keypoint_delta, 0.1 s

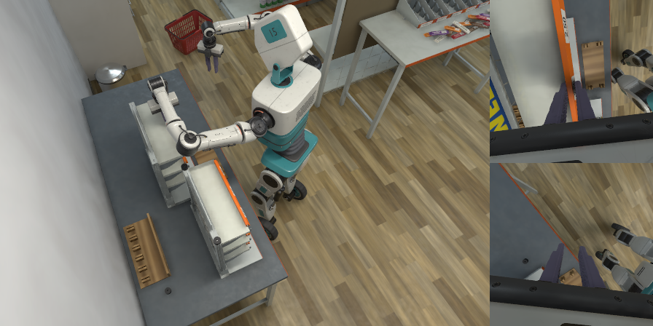R -189 1350 1489, 1 100 0, 94 0 -34, 30. L -368 1305 1074, 4 100 2, 90 -4 43, 16. Base. Camera 1709, -1 84 54, 100 1 0

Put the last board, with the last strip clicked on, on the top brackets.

R500500500 L502503501482501492511499505
